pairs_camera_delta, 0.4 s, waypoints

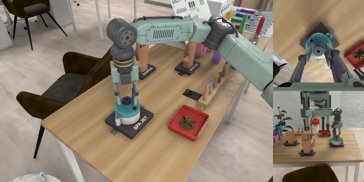R -35 27 709, 3 77 64, 99 -12 10, 42. Base. Camera 579, -3 -77 -64

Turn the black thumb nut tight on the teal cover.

position x=+0 y=+0 z=+0 rotation rx=-1.4 ry=-38.9 rz=-32.2
